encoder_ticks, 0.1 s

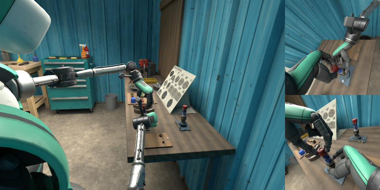R joints 48 2 -46 77 12 -39 88, 639 153 58, 21 82 -53, 97 -25 0, 14, tips 15 27 124, 15 67 125, 6 45 63, -10 43 56, -22 42 50. L joints 94 34 -77 58 111 -73 -54, 642 157 134, -1 0 -100, -28 96 0, 19, tips 15 -29 124, 24 -64 125, 6 -62 125, -10 -42 56, -22 -42 51. Torso joints 208. Camera 124 -395 475, 63 69 -35, 74 -67 2
2590,2070,1523,2919,2180,1608,3044,14,15,27,124,15,67,125,6,45,63,-10,43,56,-22,42,50,3118,2436,1166,2705,3306,1219,1432,19,15,-29,124,24,-64,125,6,-62,125,-10,-42,56,-22,-42,51,208

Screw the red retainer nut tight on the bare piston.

2589,2071,1523,2919,2181,1609,3044,0,17,48,118,19,46,119,6,45,63,-10,42,56,-21,41,51,3145,2521,1097,2878,3204,1369,1756,25,15,-26,124,24,-67,125,6,-67,126,-11,-42,56,-22,-42,50,208
